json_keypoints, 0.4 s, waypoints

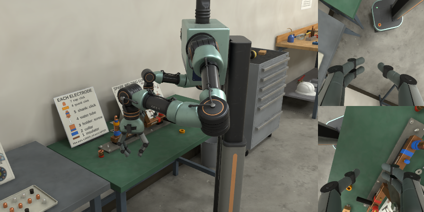R 302 -299 191, 0 0 -100, 97 -26 0, 49, tips 0 -34 146, 12 32 146, -12 32 147. L 344 365 314, -1 -2 -100, -97 25 1, 29, tips 0 24 145, 12 -22 146, -12 -22 146. Base. Camera 248 1498 940, 0 -93 -36, -100 1 -1
{"right": {"points": [302.4, -299.0, 311.3, 268.5, -289.8, 191.5, 335.3, -307.8, 191.2], "thumb": [0.0, -33.9, 145.8], "index": [11.5, 32.3, 146.4], "middle": [-11.5, 32.3, 146.8]}, "left": {"points": [345.4, 367.4, 434.1, 320.1, 371.0, 314.3, 367.6, 358.6, 313.9], "thumb": [0.0, 23.9, 145.1], "index": [11.5, -22.3, 146.5], "middle": [-11.5, -22.3, 146.3]}, "base": [0.0, 0.0, 0.000]}

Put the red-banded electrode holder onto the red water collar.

{"right": {"points": [302.5, -299.2, 311.3, 268.8, -289.8, 191.4, 335.5, -307.7, 191.1], "thumb": [0.0, -34.0, 145.8], "index": [11.5, 32.3, 146.3], "middle": [-11.5, 32.9, 146.7]}, "left": {"points": [345.4, 367.2, 434.0, 320.0, 370.9, 314.2, 367.6, 358.5, 313.9], "thumb": [0.0, 24.2, 145.3], "index": [11.5, -22.8, 146.3], "middle": [-11.5, -22.4, 146.2]}, "base": [45.8, 62.2, 0.043]}
